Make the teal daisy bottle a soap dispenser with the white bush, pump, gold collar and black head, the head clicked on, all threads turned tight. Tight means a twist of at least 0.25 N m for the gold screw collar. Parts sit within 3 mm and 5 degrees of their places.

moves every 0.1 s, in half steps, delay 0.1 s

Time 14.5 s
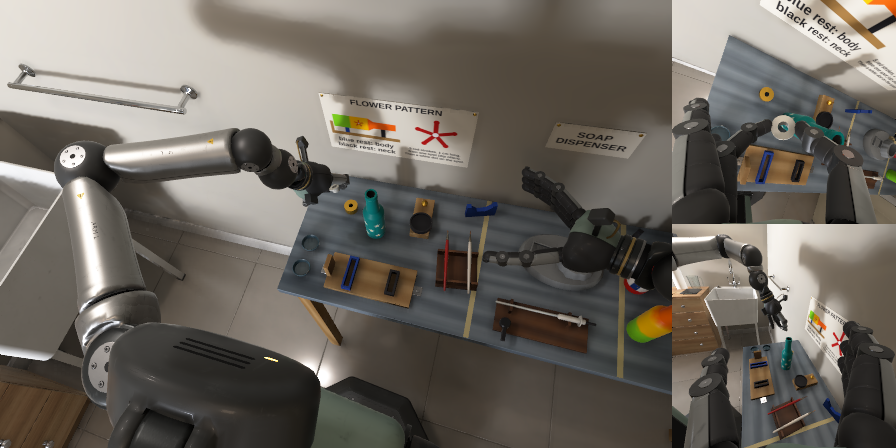C561 R549662332419518555553486583126t500425645i523574647m500574647r477574647e595680222 L468710386534586538594468488023t500520645i523412641m500480646r477416643e371635355

L538448432546552507500
R498498499 L536476462549550508500
L531502491551544509500
L521516506535528506500
L512516513515510502500
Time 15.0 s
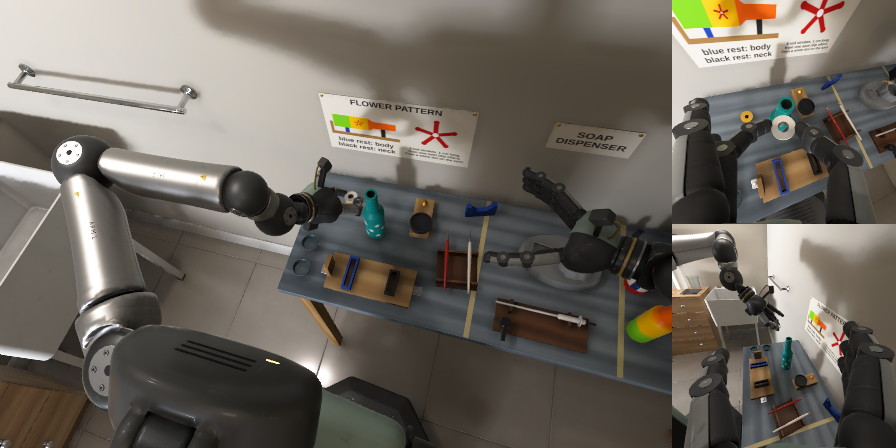C561 R549661332419518555553486583126t500425645i523574647m500574647r477574647e595680222 L478700372550567554577495436023t500520645i523412641m500480646r477416643e373633356

L505510509504502501500
hold
hold
hold
hold
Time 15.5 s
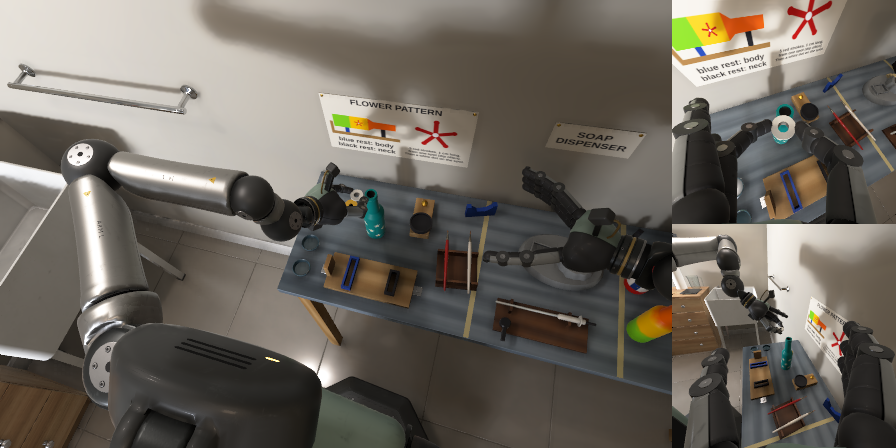C561 R549661332419518555554486583126t500425645i523574647m500574647r477574647e595680222 L481702374552564557573500432023t500520645i523412641m500480646r477416643e374636357

L498500499
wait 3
L506506506
L515512514499500502500
L521516521
L524518522e524506509
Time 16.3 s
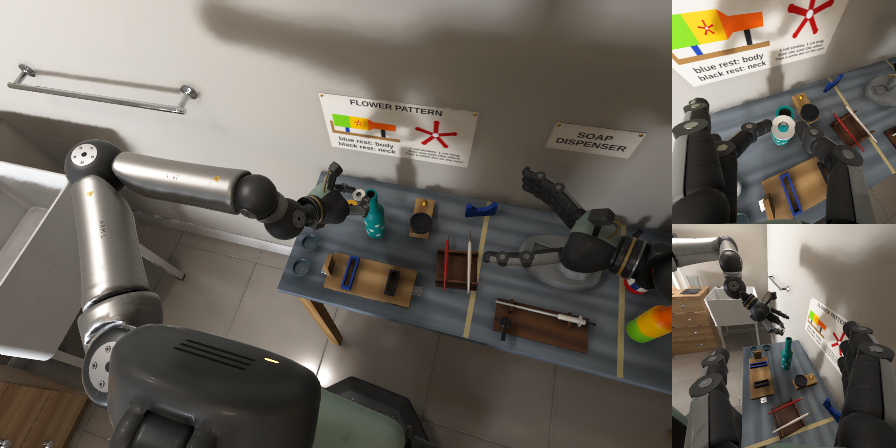C561 R549661332419518555554486583126t500425645i523574647m500574647r477574647e595680222 L482704376552565556574500432023t500520645i523412641m500480646r477416643e376637358

L520518519501500502500
L515514514
L508510506
L503508503500500500500
L500508500
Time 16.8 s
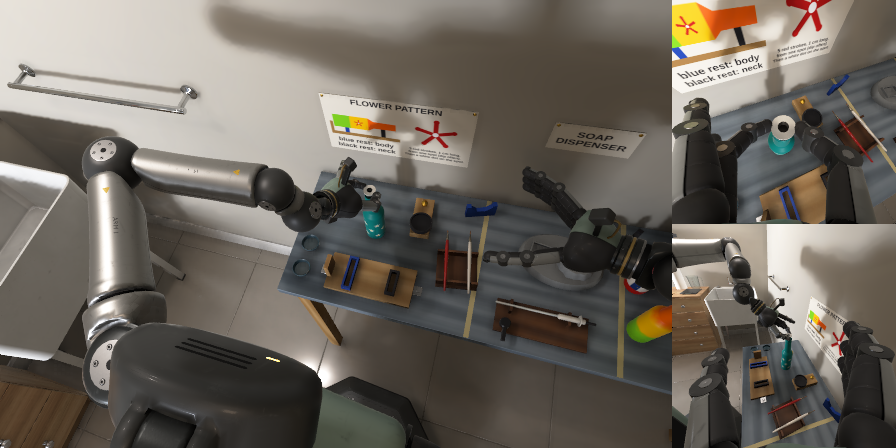C561 R549661332419518555554486583126t500425645i523574647m500574647r477574647e595680222 L488709381550566556574501432023t500520645i523412641m500480646r477416643e381639360

L498508499
L498508499
L496508499
hold
L498500499
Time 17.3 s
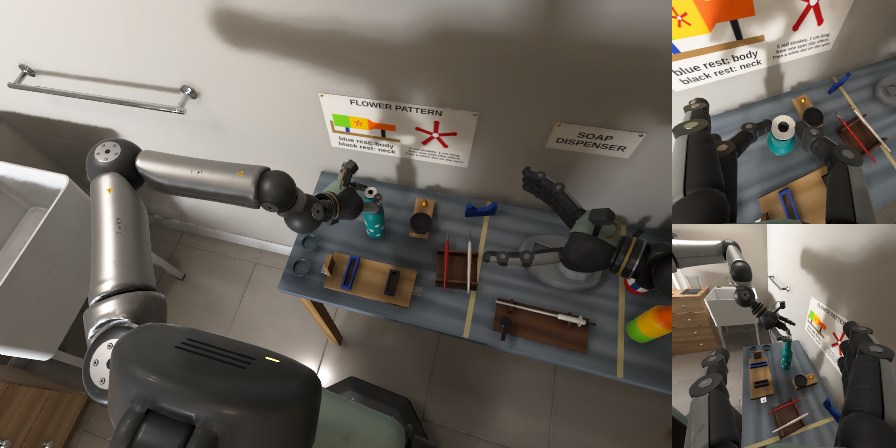C561 R549661332419518555553486583126t500425645i523574647m500574647r477574647e595680222 L488711381550566556573501432023t500520645i523412641m500480646r477416643e381641360

hold
hold
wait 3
Ri500502499r500502499
Ri500510496r500510496
Ri500517491r500517491
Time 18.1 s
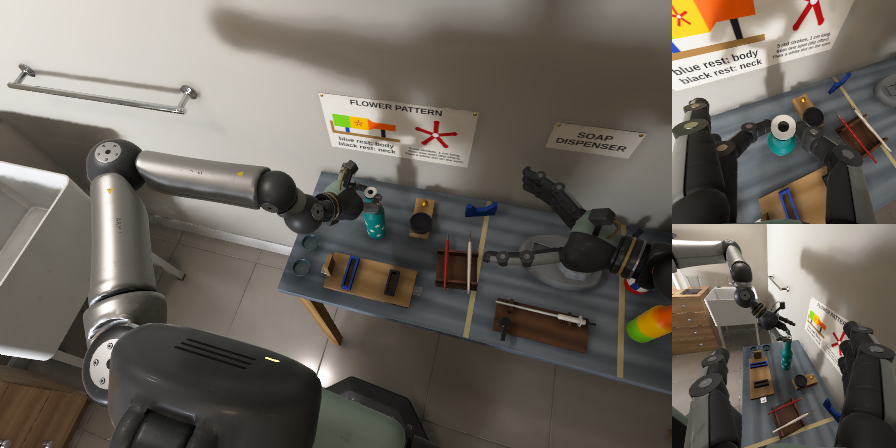C561 R549661332419518555554486583126t500425645i523575646m500574647r477575646e595680222 L488712381550566556573501432023t500520645i523412641m500480646r477416643e381641360

Ri500515492r500515492
Ri500516490r500516490
Ri500515489r500515489
hold
L498498499
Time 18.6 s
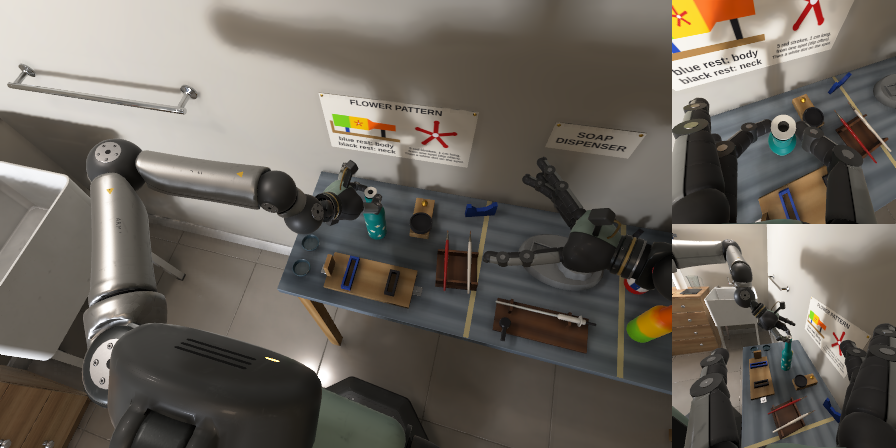C561 R549661332419518555553486583126t500424645i523600632m500574647r477600632e595680222 L488712381550566556573501432022t500520645i523412641m500480646r477416643e381641360

hold
Lt500494498i500501501m500510497
Lt500505503i500504502m500498502r500499499
Lt500532506i500505503m500476506r500504501
Lt500544503i500510504m500452501r500507502
Lt500547497i500504501m500454498r500505501
Lt500532494i500502500m500473496
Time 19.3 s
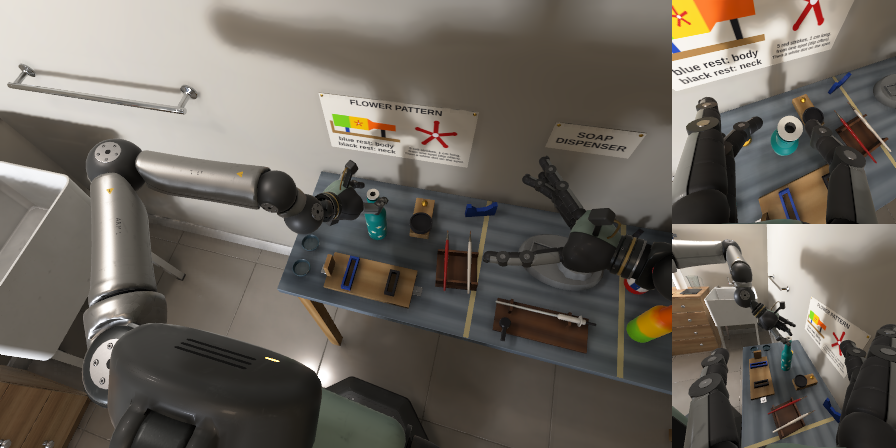C561 R549661332419518555553486583126t500424645i523601631m500574647r477601631e595680222 L488712381550566556573501432068t500543651i523420645m500457652r477422647e381641360

Li500503500m500486496r500501499
Lr500501500
Lt500505498
Lt500503499
hold
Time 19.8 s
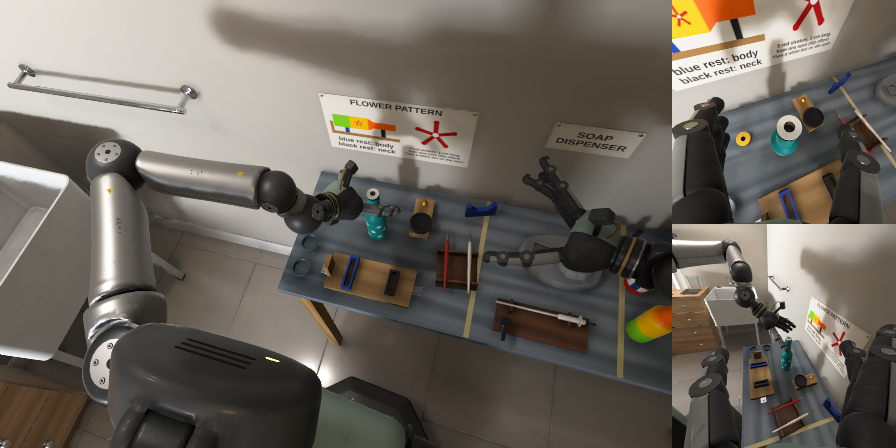C561 R549661332419518555553486583126t500424645i523601631m500574647r477601631e595680222 L488712381550566556573501432126t500574646i523426646m500427647r477426647e381641360

hold
hold
hold
hold
hold
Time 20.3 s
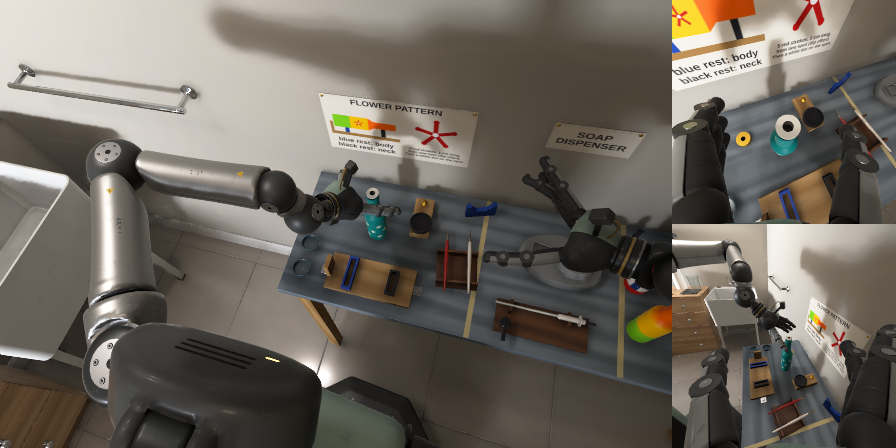C561 R549661332419518555553486583126t500424645i523601631m500574647r477601631e595680222 L488712381550566556573501432126t500576645i523426646m500426647r477426647e381641360

hold
hold
hold
hold
hold
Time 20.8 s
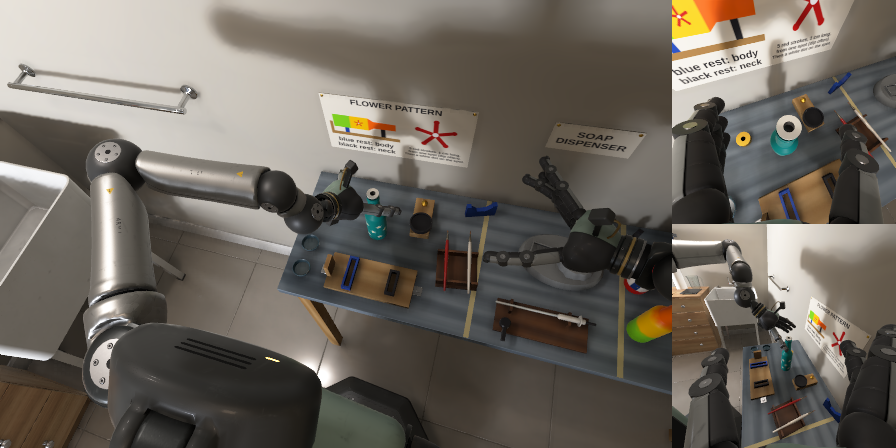C561 R549661332419518555553486583126t500424645i523601631m500574647r477601631e595680222 L488712381550566556573501432126t500576645i523426646m500426647r477426647e381641360

hold
hold
hold
R497498497501500498500 L497494497t500499500i500501500
R497498497509498489500t500504500m500496500 L491474490494498495500t500496500i500504500m500504500r500504500
R497498497518496476500t500507500m500493500 L483456486488496489500t500493500i500508500m500507500r500507500
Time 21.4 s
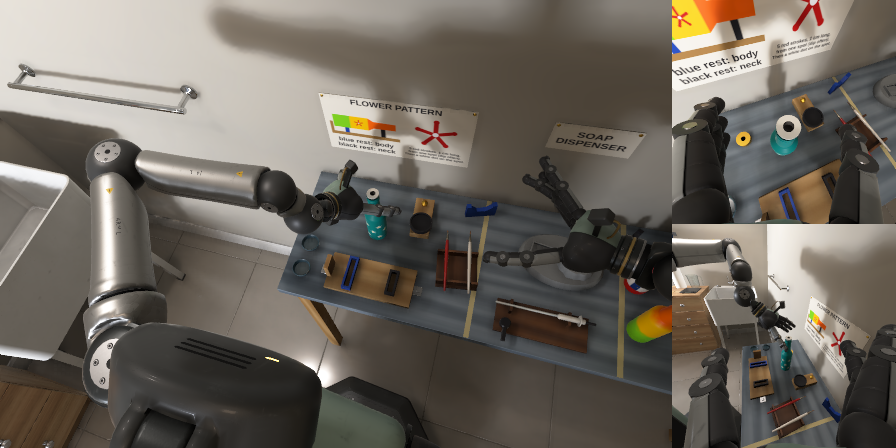C561 R549662332419519555553484583126t500425645i523601631m500573647r477601631e595680222 L488711381551566556574501432126t500575645i523427646m500426647r477426647e381641360

R497496497532494453500t500510500m500491500 L479460487480494481500t500491500i500510500m500510500r500510500
R496498495543492430500t500510500m500490500 L479470494469490474500t500489500i500510500m500510500r500510500
R498500492544490419500t500509500m500490500 L479484500463488474500t500491500i500510500m500510500r500510500
R500504492538488419500t500508499m500489499 L479494506461488474500t500492500i500510500m500510500r500510500
R503508491532486421500t500506499m500489499 L480500508461488476500t500494500i500510500m500511500r500511500
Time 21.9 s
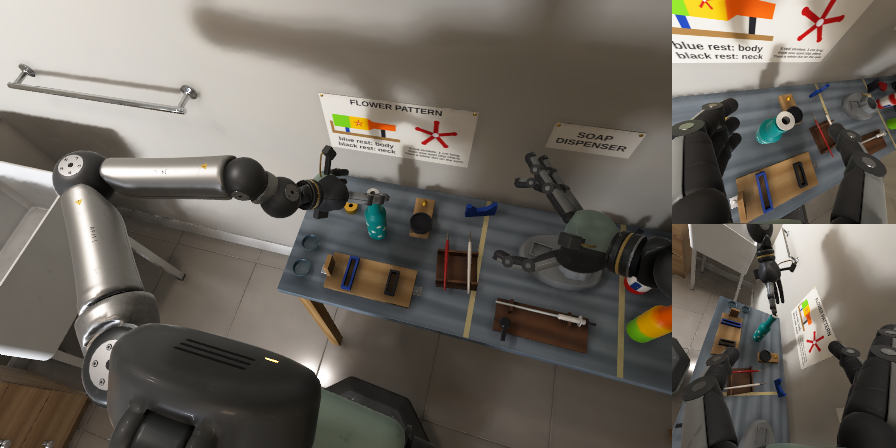C561 R549662331432543560522434572103t500438646i523601631m500558647r477601631e598666219 L483703379560568543576469443103t500562646i523442647m500442647r477442647e367640355

R507512489528484420500t500506500m500489500 L480504510460488479500t500494500i500505500m500504500r500504500
R516524483523478420500t500507500m500490500 L479508513458486477500t500493499i500504500m500504500r500504500
R526538477518472417500t500508500m500489500e504466507 L477516513455486476500t500498500i500501500m500500499r500500499
R537552470513466419500t500509500m500489500e502464493 L475522514453486477500i500504500m500503500r500503500
R544562466509462422500t500509499m500488500e502472485 L474526516451486477500t500501500i500501500m500501500r500501500
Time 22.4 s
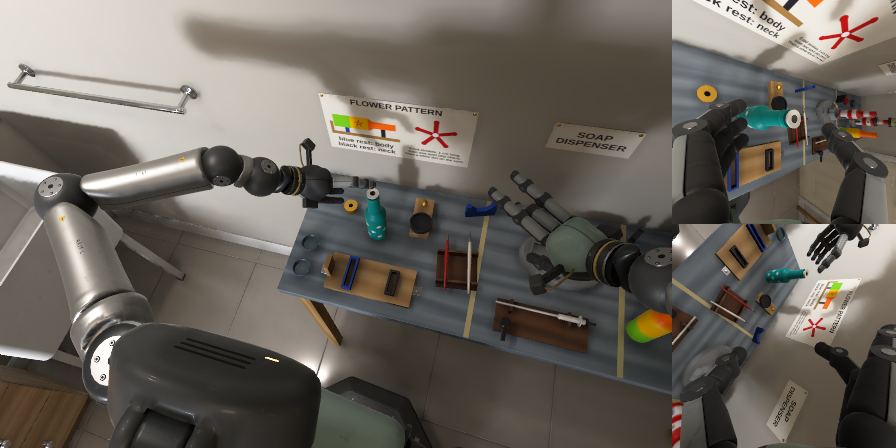C561 R555670328463569562453429552077t500448645i523601631m500542646r477601631e600655221 L478706382570567524571435473088t500555645i523450647m500449647r477449647e355647348

R551572463504458425500t500509499m500488500e499484482 L472530519450486480500t500497499m500502500r500501500
R559580461499454427500t500509500m500495500e497492482 L475534520450486480500t500497500i500501500m500501500
R561584460494452433500t500508500m500495500 L477536520450488482500t500494500i500503500m500503500r500503500
R561586460491450436500t500509500 L477538520449490484500t500497500i500499500m500501500r500501500
R563584460490446440500t500511500m500497500 L479536519446490487500t500496500i500501500m500502500r500502500
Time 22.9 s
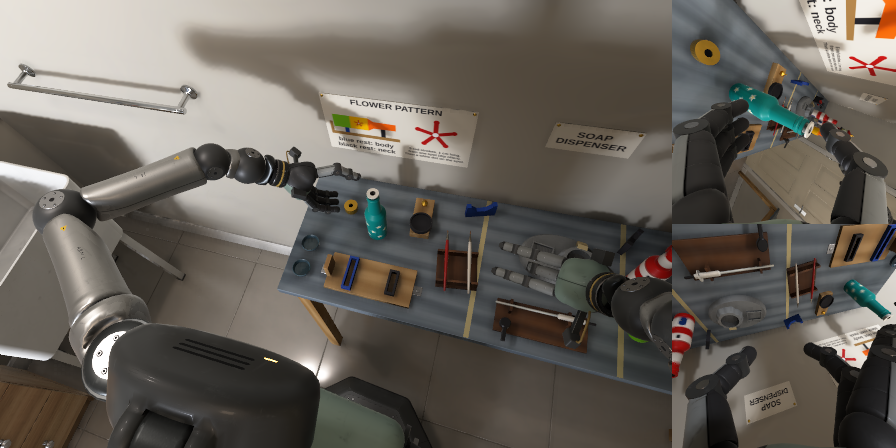C561 R573695317495586551402486514051t500461645i523601631m500529647r477601631e599650213 L471716388582558500556420522081t500551645i523452647m500452647r477452647e351655345

R564582462487442445500t500502500m500496499 L480536517445490490500t500499500i500499500m500499500r500499500e521520513
R567584465485434452500t500512498i500499500m500480494r500499500 L481538514445490492500i500499500
R566582469486428460500t500502500i500502498m500500501r500502498 L485538513444490494500
R565574474489426470500t500504500 L491538511445492498500
R562568477491422478500t500501501i500503498m500509503r500503498 L496536507444492501500
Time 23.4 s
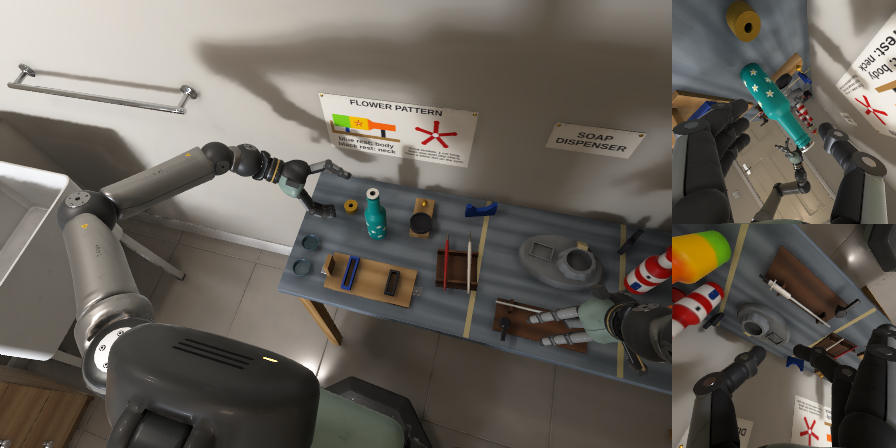C561 R590716308504591541412522459034t500469644i523599632m500521645r477599632e597648207 L467725392586548481548438562081t500550645i523451647m500451647r477451647e356660348

R559566482494418481500i500504496m500504500r500504496 L500534506442494503500
R553566488494420481500i500502498r500502498 L503532503437494507500
R533562498496434480500 L515526495434496510500
R514558506496452480500 L524520489436500509500
R503542510498472486500 L525512486458500507500
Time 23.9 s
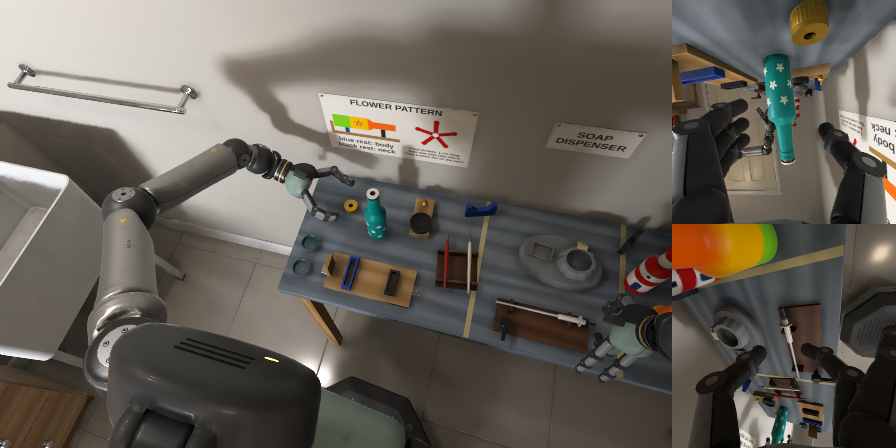C561 R603734306494594534463530412040t500470645i523602629m500527646r477602629e598651208 L469734392585535461546487588081t500550645i523451647m500451647r477451647e371669354

R496526507500490494500 L519508488482500503500
R494510502 L509502489
hold
L498498499
hold
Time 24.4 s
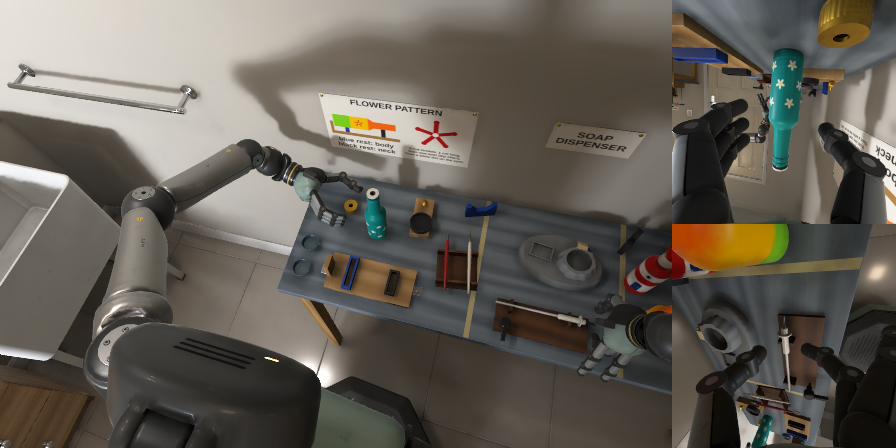C561 R603739307496594534471531409040t500470645i523602629m500527646r477602629e598655211 L473735390584531456546500589081t500550645i523451647m500451647r477451647e378673356

hold
hold
hold
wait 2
R499516504t500504500m500497500 L517502488t500497500i500503500m500503500r500503500
R499534509t500507500m500494500 L537506476t500495500i500505500m500505500r500505500
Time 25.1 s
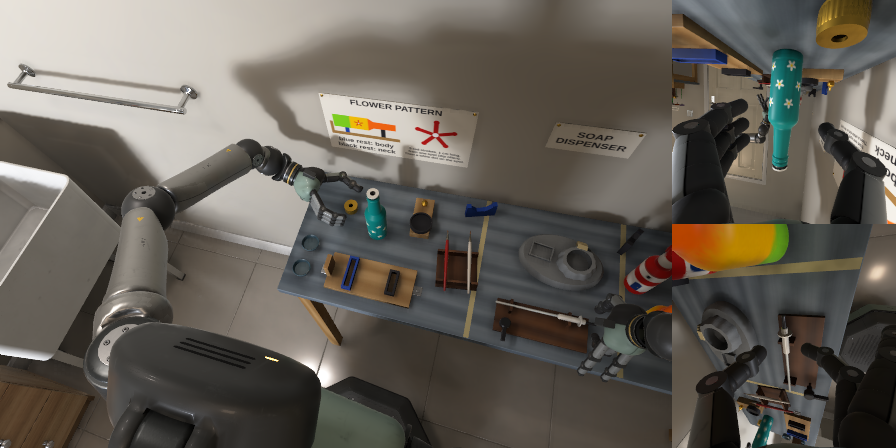C561 R603740308496594534471531409039t500470645i523602629m500527646r477602629e598656212 L473736390584531456546500589081t500550645i523451647m500451647r477451647e379673356

R497544511t500510500m500490500 L548508471r500505500
R498544513t500503499m500496499 L548506471i500505500m500505500r500505500
R497538511t500513496i500496503m500481494r500496503 L540506475i500505500m500505500r500505500
R497530509499500498500t500502500i500501500m500499500r500501500 L533508477t500498500i500505500m500505500r500505500
R494524506t500501500i500501499m500501501r500501499 L526508482t500497500i500505500m500505500r500505500
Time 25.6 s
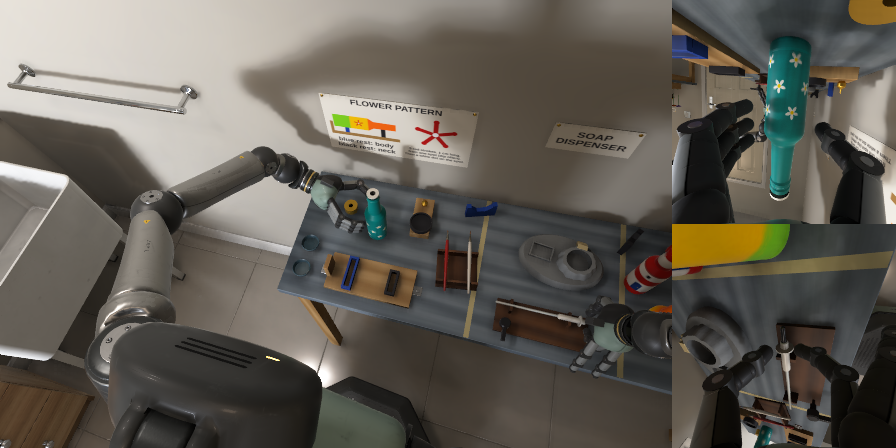C561 R603750311496594533471531409020t500479644i523601630m500517645r477601630e599661216 L485738384584531456546500589071t500546645i523458647m500458647r477458647e381677355

R497516505t500511497i500499501m500487495r500499501 L515504489t500496500i500505500m500505500r500505500
Rt500499501i500501499m500502501r500501499 L506502494t500496500i500505500m500505500r500505500
Rt500503499i500501500m500496499r500501500 Lt500496500i500505500m500505500r500505500
Rt500509497i500495504m500487495r500496504 L498498499t500495500i500505500m500505500r500505500
R498498499t500514495i500494505m500480491r500494505 Lt500495500i500505500m500505500r500505500
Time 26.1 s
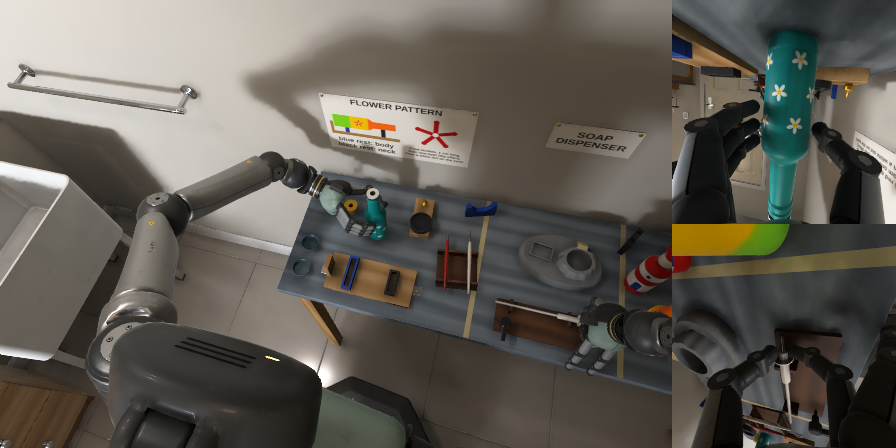C561 R603755312496594533472531409011t500484644i523602630m500512645r477602630e598664218 L489739381584531456546500589059t500542645i523465647m500465647r477465647e383679355

R498498499t500510496i500494505m500486494r500494505 Lt500495500i500505500m500505500r500505500
Rt500507498i500494505m500491497r500494505 Lt500495500i500505500m500505500r500505500
Rt500506498i500494505m500492497r500493505 Lt500500499i500501500m500505500r500505500
Rt500507498i500494505m500490497 Lm500500499r500505500
R498498501502502501500t500508497i500494505m500489495r500495504 Lr500505500
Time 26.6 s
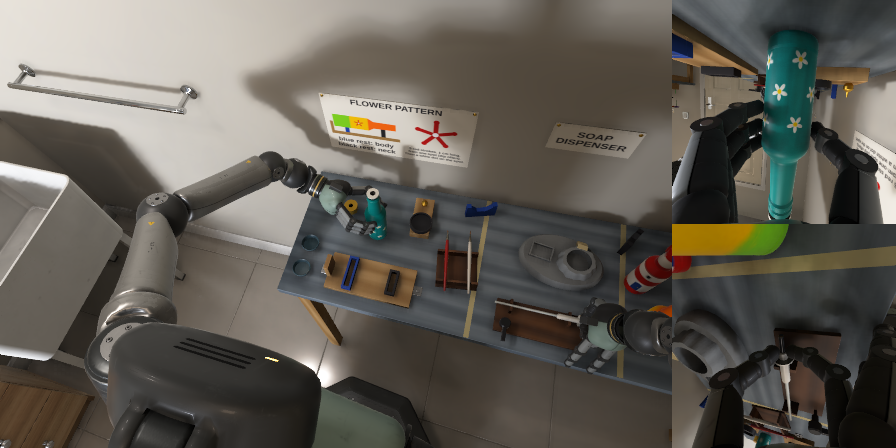C561 R603754312496594533472530409006t500486644i523597634m500510644r477593637e599664218 L489739381584531456546500589050t500538645i523469647m500470647r477472647e383679355

Ri500493505m500488495r500494503 Lt500498500i500501500m500501500r500501500
R498500499502500499500i500493505r500495503 Lt500486498i500507498m500508499r500505498
Lt500474494i500513497m500514498r500511497
Rr500496502 Lt500466489i500517495m500518495r500516495
hold
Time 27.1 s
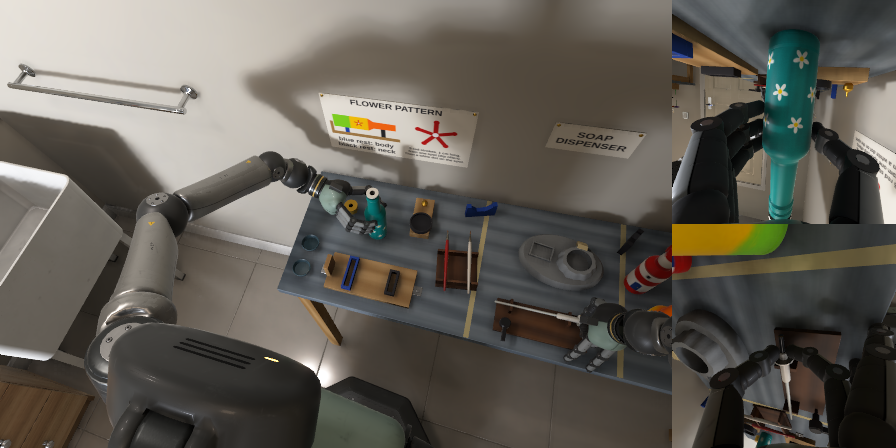C561 R603754312496594533471530409006t500486644i523594636m500510645r477585642e599664218 L489739381584531456546500589048t500537645i523471646m500471646r477474646e383679355

Li500519495m500519495r500517495
R498496499r500497501 Lm500520495
R498474499503502503500
R496446501501510510500r500497501
R480420510499530525500
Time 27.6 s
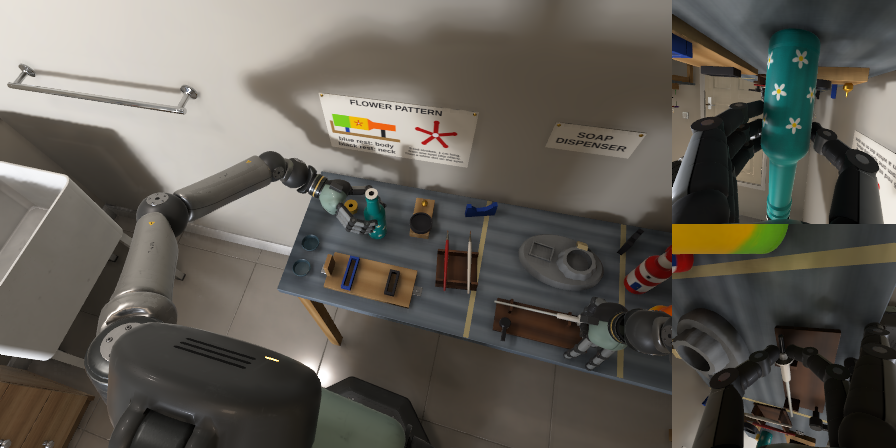C561 R603752312495594533470530410006t500486644i523590639m500510645r477580644e599663217 L489739381584531456546500589046t500535644i523471646m500471647r477475646e383679355

R463404522500550542500
R446402529501558552500
R433406535498558555500
R429410541491554553500
R426412544485552555500
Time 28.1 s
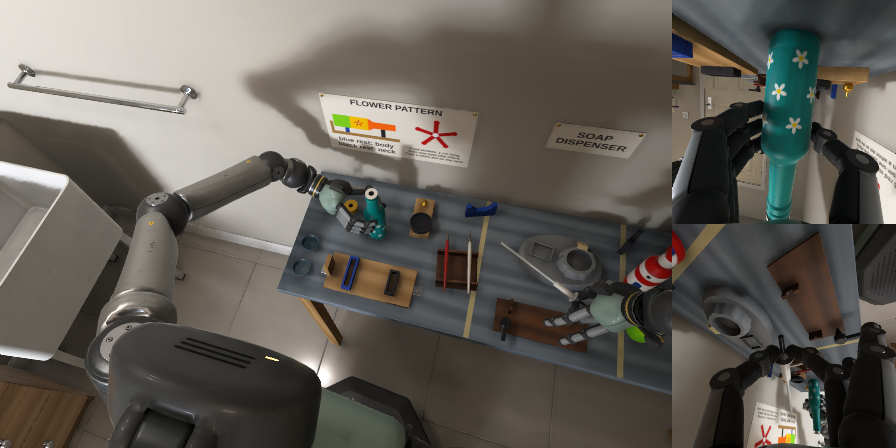C561 R591728319475589539427510432006t500486644i523589640m500510645r477578645e599659217 L489739381584531456546500589046t500535644i523471646m500471647r477475646e383679355

R424414544478546553500e504510555
R422414545472542552500e506496567
R422416547468538552500e504486574
R422418547463536549500e501476579
R422418547458534548500e500464582
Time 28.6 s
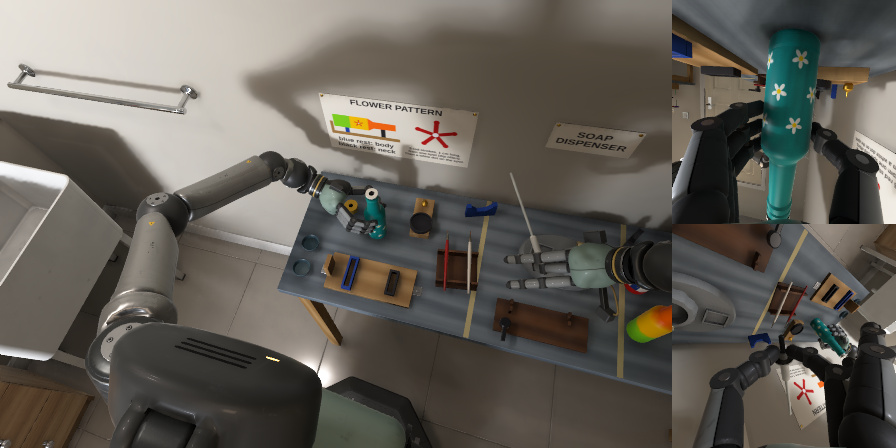C561 R570704331450578537414458473006t500486644i523589640m500510645r477578645e600659232 L489739381584531456546500589046t500535644i523471646m500471647r477475646e383679355

R420418547456534547500e497458578
R420420547453530544500e489454579
R420420547451528544500e488456577
R419424550448528543500e480454571
R417424550446526542500e475470577
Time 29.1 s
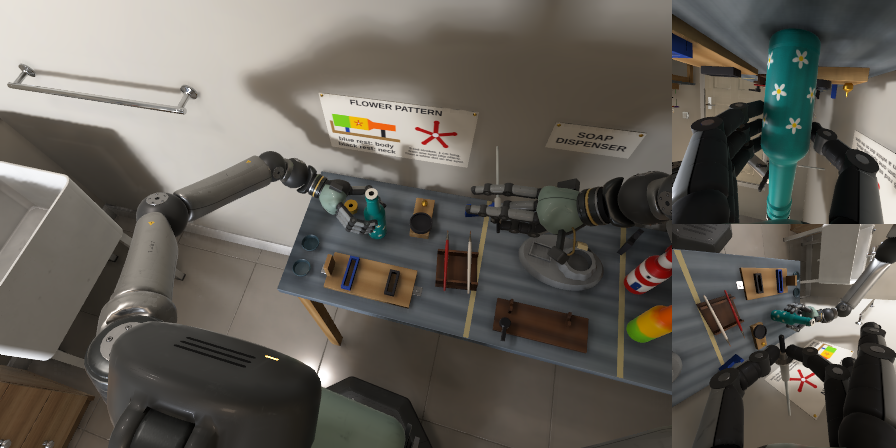C561 R548682344427564524440424523006t500486644i523589640m500510645r477578645e599648252 L489739381584531456546500589046t500535644i523471646m500471647r477475646e383679355

R416426553443524540500e472492586
R414434554443522538500e463498583
R411438557442518537500e457498584
R407440558442516535500
R404450563441512533500
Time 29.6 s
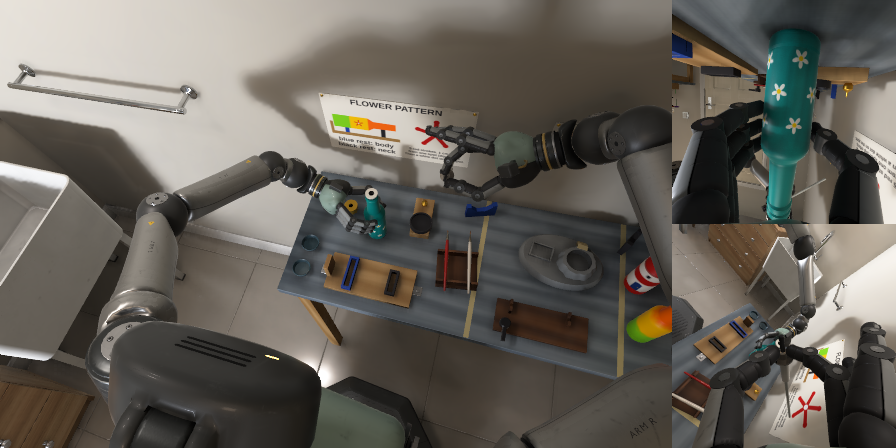C561 R525663359411544511477435573006t500486644i523589640m500510645r477578645e590643274 L489739381584531456546500589046t500535644i523471646m500471647r477475646e383679355

R405462565444508528500
R404472563445506525500e419500590
R411480559446504523500e416492580 Le505500503
R434498545451500519500e423492563
R456516528459500515500e437504548
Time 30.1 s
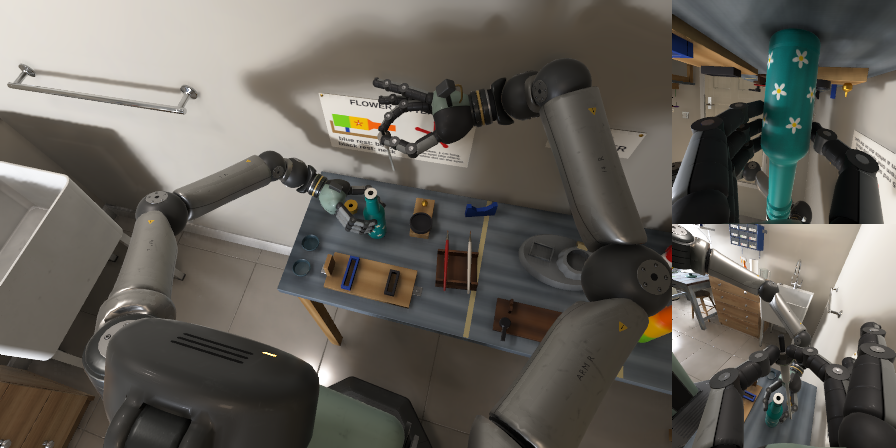C561 R499653377403522499495480598006t500486644i523589640m500510645r477578645e571644298 L489739382584531456546500589046t500535644i523471646m500471647r477475646e383678355

R481522512476502510500
R498526499491502505500
R503514495
hold
Lt500469490m500520494
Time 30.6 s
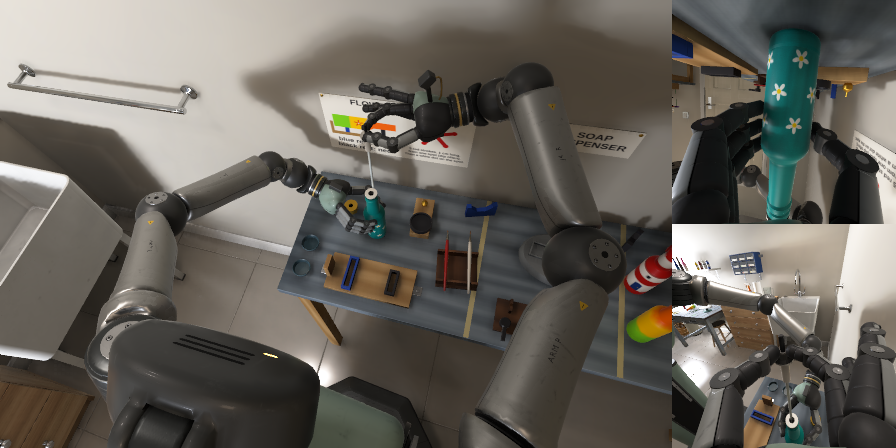C561 R493658382401514495495501600006t500486644i523589640m500510645r477578645e563647304 L489739381584531456546500589046t500535644i523471646m500471647r477475646e382678355

R498498494
hold
hold
hold
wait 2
R502498493
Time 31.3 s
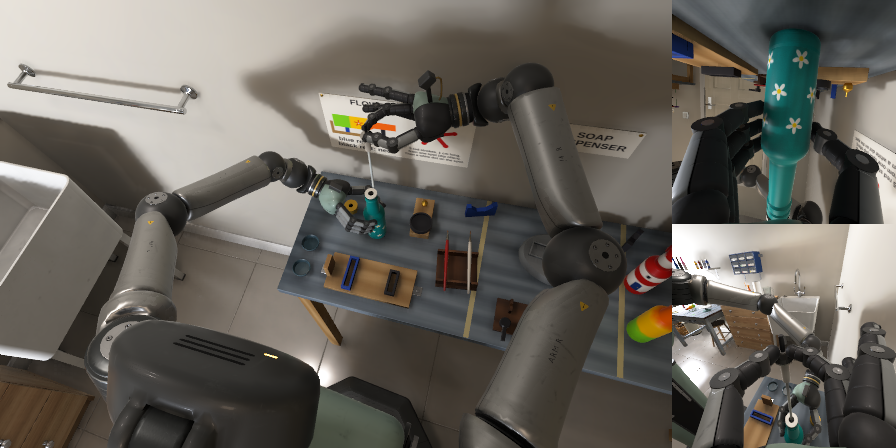C561 R493658382401514496495500600006t500486644i523589640m500510645r477578645e563647304 L489739381584531456546500589046t500535644i523471646m500471646r477475646e382678355

hold
hold
R498500494
hold
hold
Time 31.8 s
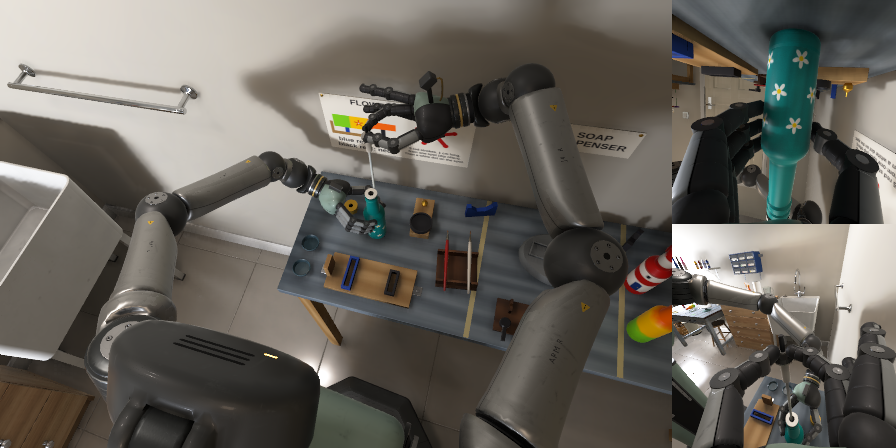C561 R493658381401514496495500600006t500486644i523589640m500510645r477578645e563647304 L489739381584531456546500589046t500535644i523471646m500471646r477475646e382678355

R495502497
R493508498499500502500
R491518499
R493522498498500501500
R494524495498500501500
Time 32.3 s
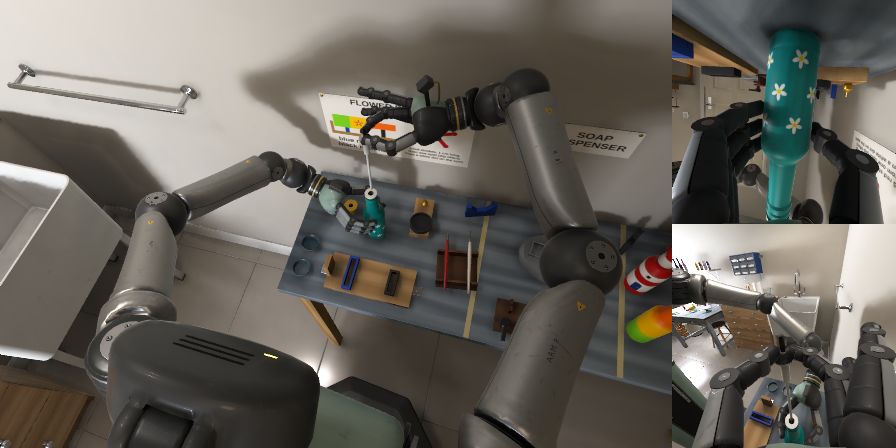C561 R492661382401513495495501600006t500486644i523589640m500510645r477578645e562649305 L489739381584531456546500589046t500535644i523471646m500471646r477475646e382678355

R496526495
R499538496
R501552496
R500566494
R500572494
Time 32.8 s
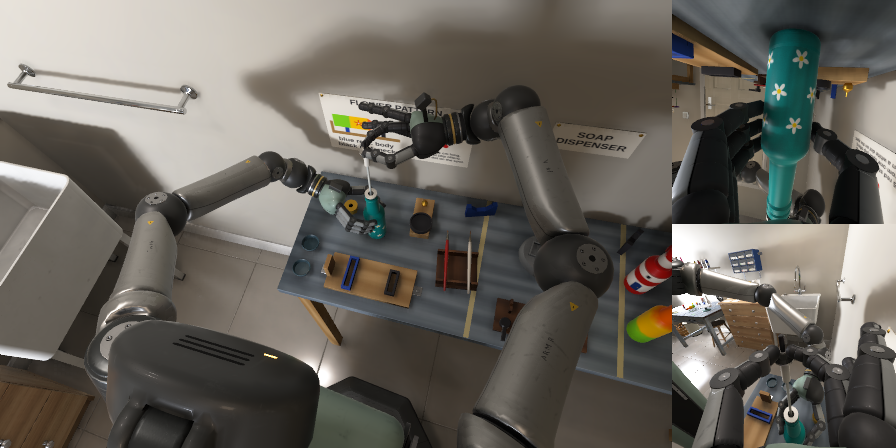C561 R492672382401513495495502600006t500486644i523589640m500510645r477578645e562653305 L489739381584531456546500589046t500535644i523471646m500471646r477475646e382678355

R499576496
R499572496
R498560494
R501544496
R501530496
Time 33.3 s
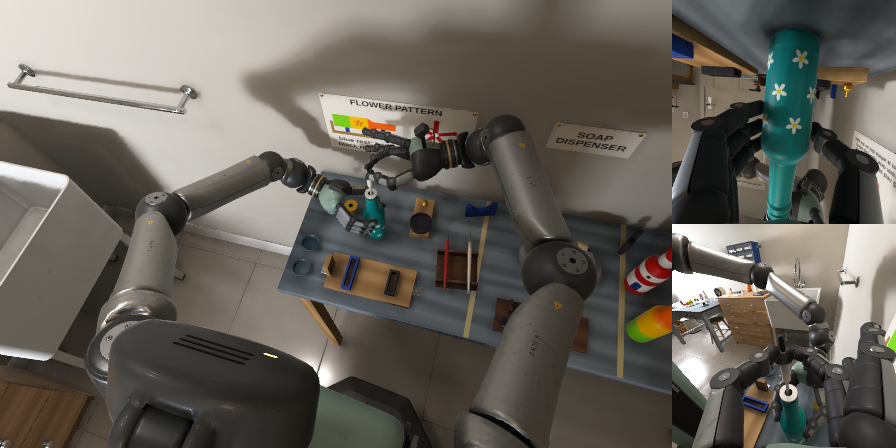C561 R492691382401513495495502600006t500486644i523589640m500510645r477578645e559661306 L489739381584531456546500589046t500535644i523471646m500471646r477475646e382678355

R500520494 Lt500469491m500521493
R498508494
R499502496
hold
hold
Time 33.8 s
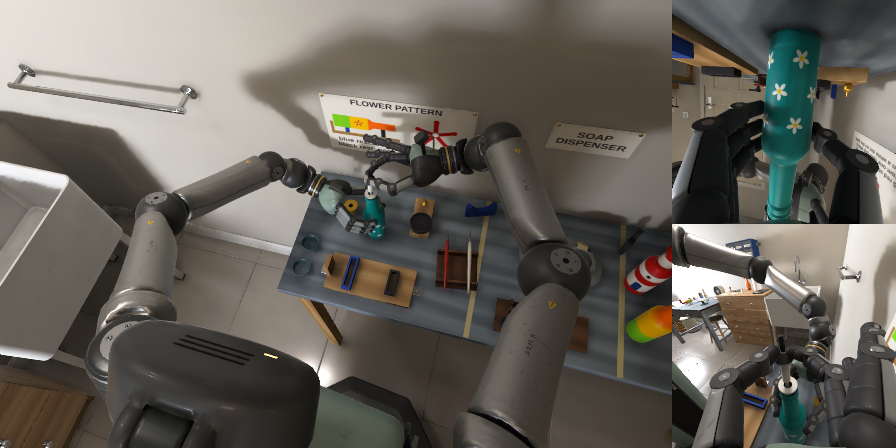C561 R492695382401513495495502600006t500486644i523589640m500510645r477578645e558663306 L489739381584531456546500589046t500536644i523472646m500472646r477476646e382678355

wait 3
R499502496
R499506498
R499512496
R501518496
R501528496
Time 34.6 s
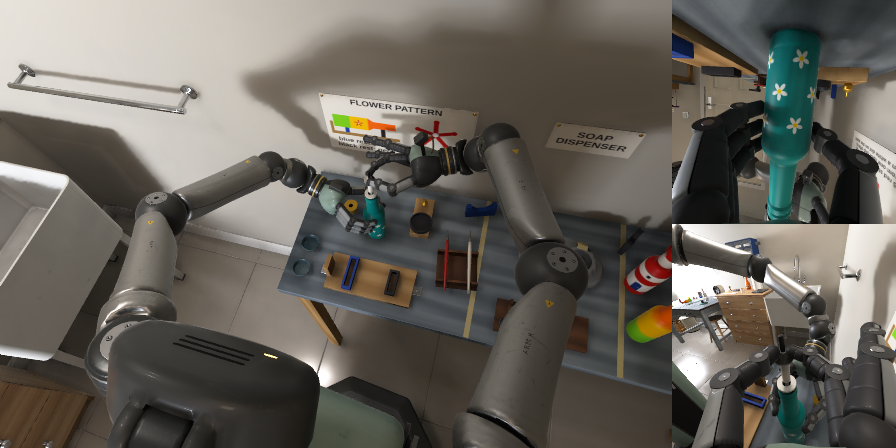C561 R491697382401513495495502600006t500486644i523589640m500510645r477578645e557663306 L489739381584531456546500589046t500536644i523472646m500472646r477476646e382678355

R499534496
R498534494
R498532494
R501528496501500498500
R501522496
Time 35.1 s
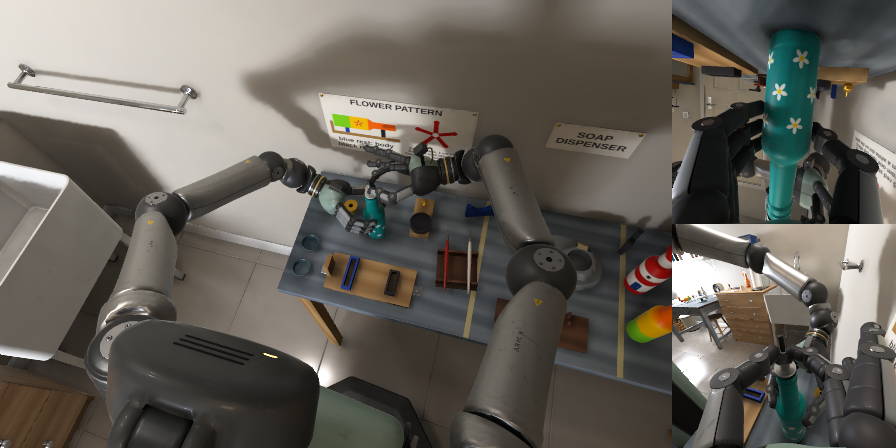C561 R491706382401513495495502600006t500486644i523589640m500510645r477578645e554666307 L489739381584531456546500589046t500536644i523472646m500472646r477476646e382678355

R501520496
R501522496
R501524496
R501528496
R499528496
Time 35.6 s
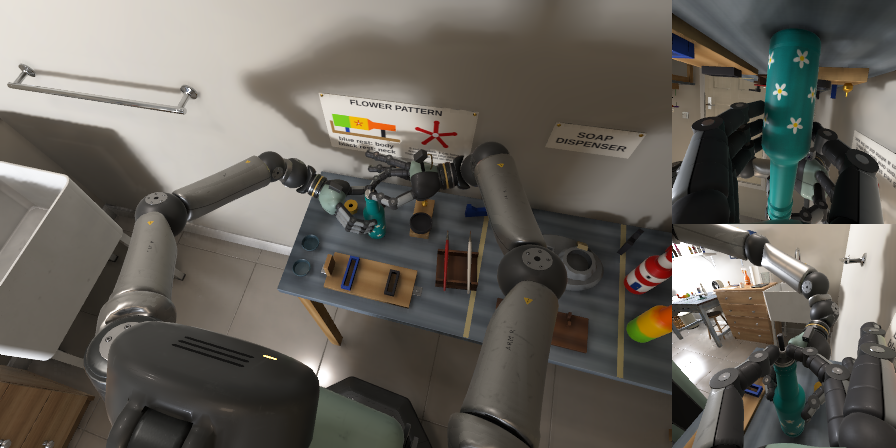C561 R492711382401513495495501600006t500486644i523589640m500510645r477578645e552668308 L489739381584531456546500589046t500536644i523472646m500472646r477476646e383678355

R498530494
hold
R501530496 Lt500468490i500517496r500514496
hold
hold
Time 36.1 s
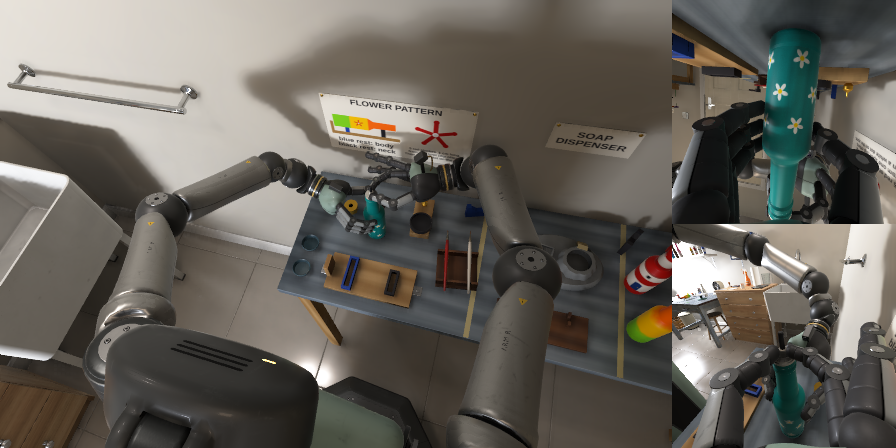C561 R492712382401512495495501600006t500486644i523589640m500510645r477578645e550669309 L489739381584531456546500589046t500536645i523472646m500473646r477477646e383678355

R498512494499500498500
R501496496500500500500
R501494496
hold
Rt500505499i500499501m500493498r500499501
